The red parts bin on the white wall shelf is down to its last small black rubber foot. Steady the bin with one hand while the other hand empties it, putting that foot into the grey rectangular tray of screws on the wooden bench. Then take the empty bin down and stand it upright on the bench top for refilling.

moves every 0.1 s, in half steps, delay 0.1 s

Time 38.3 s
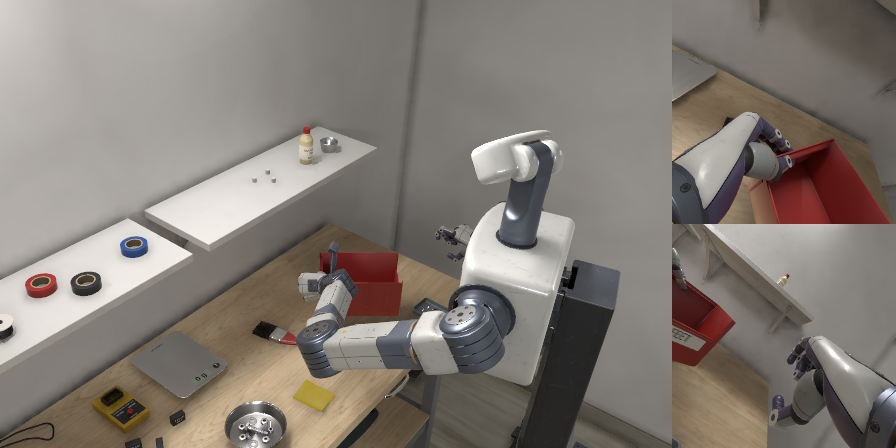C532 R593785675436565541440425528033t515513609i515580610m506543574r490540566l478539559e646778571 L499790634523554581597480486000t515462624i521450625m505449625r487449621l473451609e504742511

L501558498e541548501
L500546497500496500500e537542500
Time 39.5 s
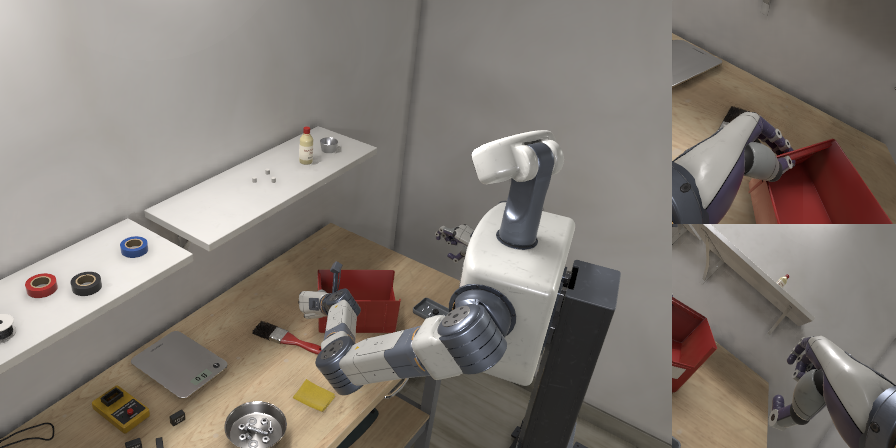C532 R593785675436565541440425528033t515513609i515580610m506543574r490540566l478539559e646778571 L499805633518555581598483489000t516463625i521449625m505449625r487449621l473451609e514754512

L500492494t500515499i500478501m500483500r500482500l499477500
L499482483t499525499i499476500m500474500r500478501l499472500
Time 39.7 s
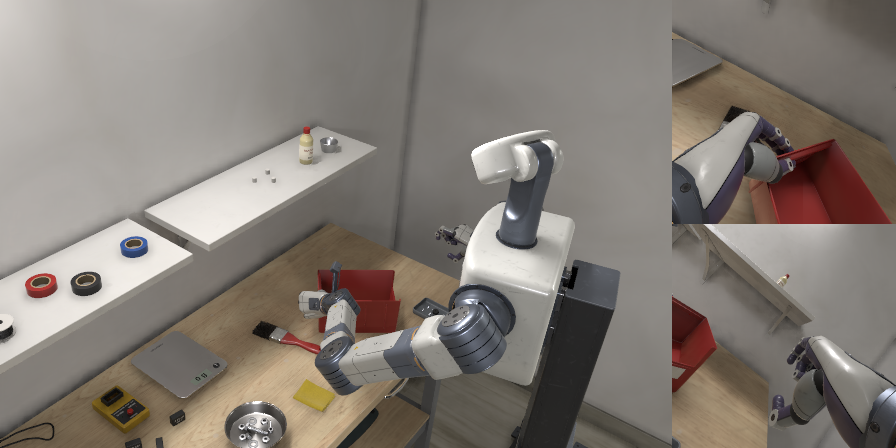C532 R593785675436565541440425528033t515513609i515580610m506543574r490540566l478539559e646778571 L499805633519555581598483489004t516466625i522447625m505446625r487445621l473448609e514754512

L497474470t499519500i500478500m499479500l500476500
L494464458t499509500m499488500r501487500l501488500
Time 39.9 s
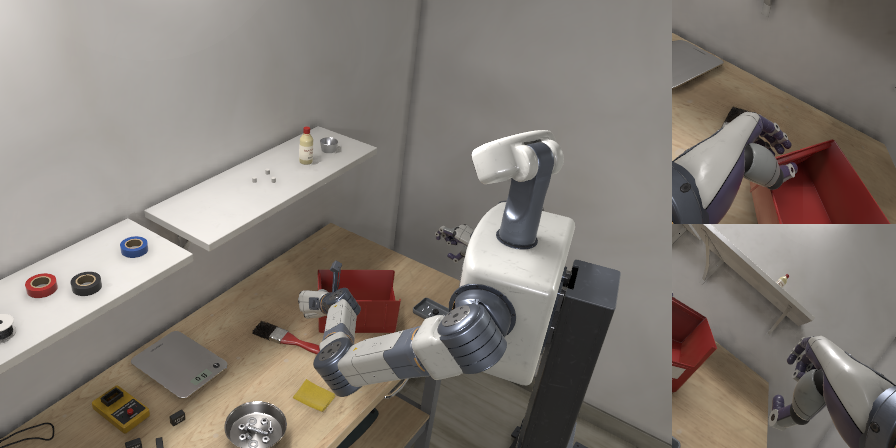C532 R593785675436565541440425528033t515513609i515580610m506543574r490540566l478539559e646778571 L499804633519555581598483489021t516473624i521435626m505437625r487436621l471437610e513754510

L495458451l501495500e461486447
L494452447i500499500e458480445
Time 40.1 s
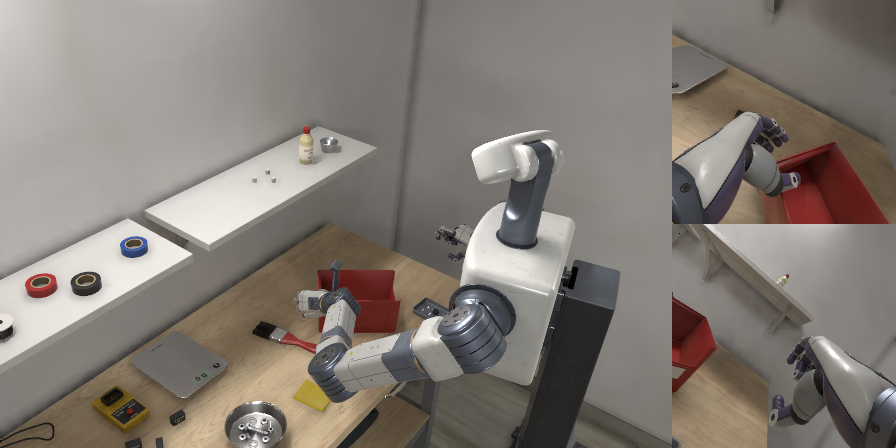C532 R593785675436565541440425528033t515513609i515580610m506543574r490540566l478539559e646778571 L498799627518555581598483490051t515487624i521421625m505421625r487423622l472420610e510754505

L493450444r500499500e461480442
L494444439l500499500e465478437
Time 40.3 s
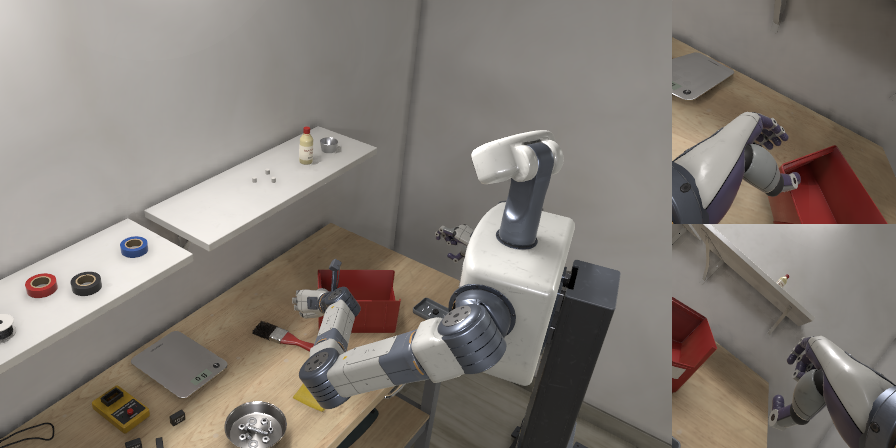C532 R593785675436565541441425528033t515513609i515580610m506543574r490540566l478539559e646778571 L498794622518555581598483490052t515487624i521420625m504420625r488419622l473418610e505752499

L494440439e466476439
L494452452
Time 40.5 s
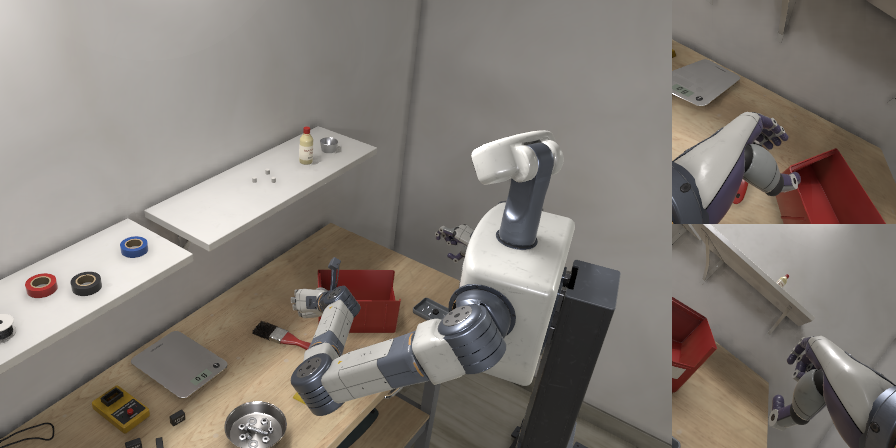C532 R593785675436565541440425528033t515513609i515580610m506543574r490540566l478539559e646778571 L497788615518555581598483490052t515487624i521420625m504420625r488419622l473418610e501749492

L496468468
L499484486
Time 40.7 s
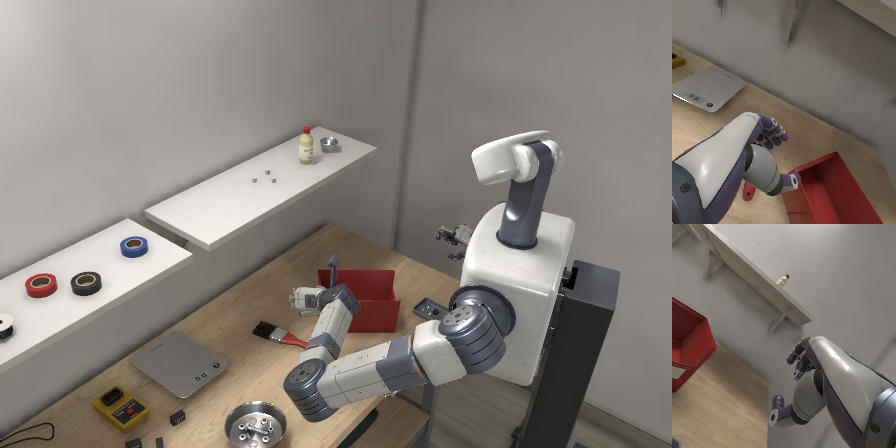C532 R593785675436565541441425528033t515513609i515580610m506543574r490540566l478539559e646778571 L496783609518555581598483490052t515487624i521420625m504420625r488419622l473417610e498747487

L500496497
L500500500
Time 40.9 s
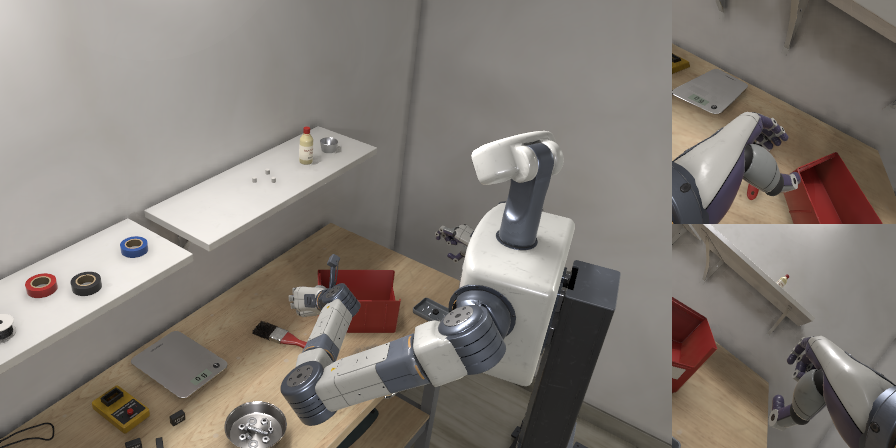C532 R593785675436565541440425528033t515513609i515580610m506543574r490540566l478539559e646778571 L496781607519555581598483489052t515487624i521420625m504420625r488419622l473417610e497747485

hold
hold
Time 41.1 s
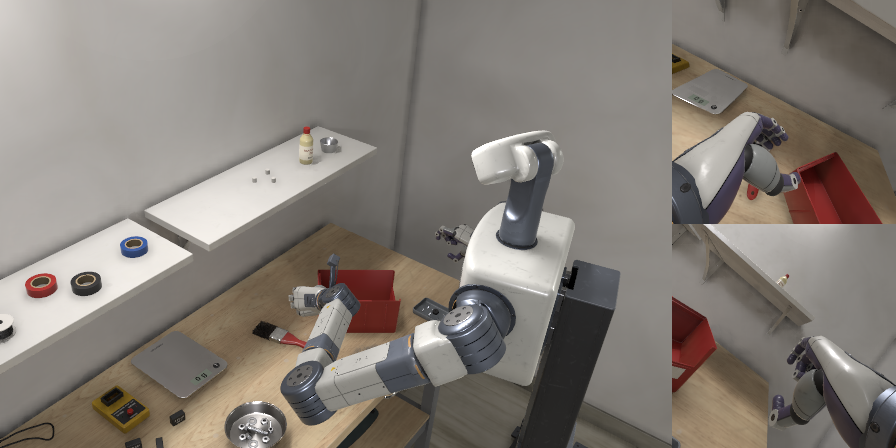C532 R593785675436565541440425528033t515513609i515580610m506543574r490540566l478539559e646778571 L496781607519555581598483489052t515487624i521420625m504420625r488419622l473417610e497747484

hold
hold
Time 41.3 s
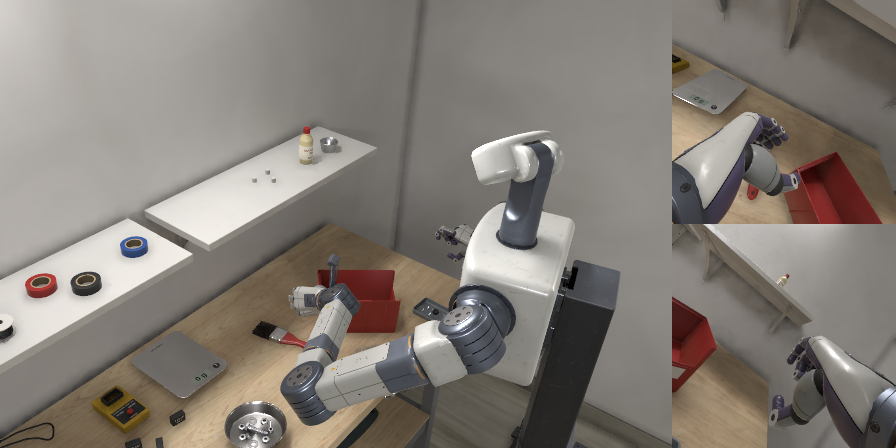C532 R593785675436565541440425528033t515513609i515580610m506543574r490540566l478539559e646778571 L496781607519555581598483489052t515487624i521420625m504420625r488419622l473417610e497747484

hold
hold
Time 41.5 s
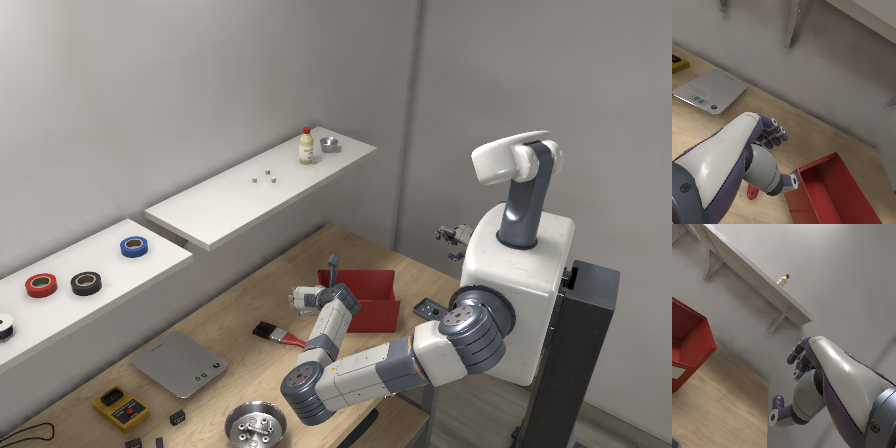C532 R593785675436565541440425528033t515513609i515580610m506543574r490540566l478539559e646778571 L496781607519555581598483489052t515487624i521420625m504420625r488419622l473417610e497747484

hold
hold
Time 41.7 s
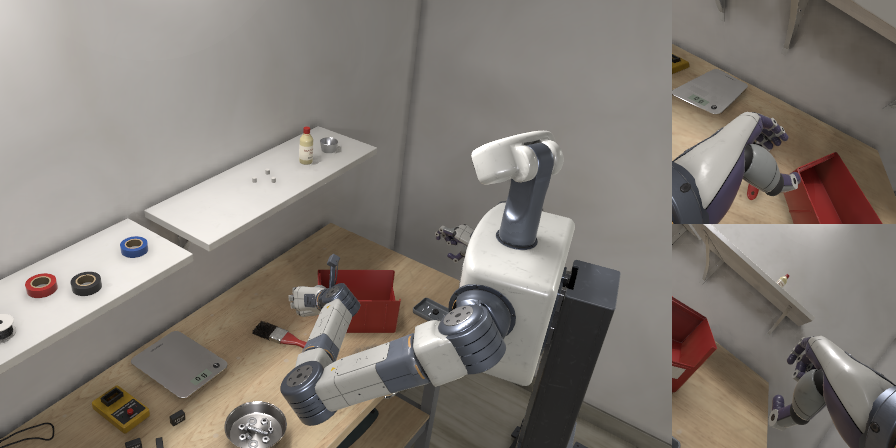C532 R593785675436565541440425528033t515513609i515580610m506543574r490540566l478539559e646778571 L496781607519555581598483489052t515487624i521420625m504420625r488419622l473417610e497747484

done
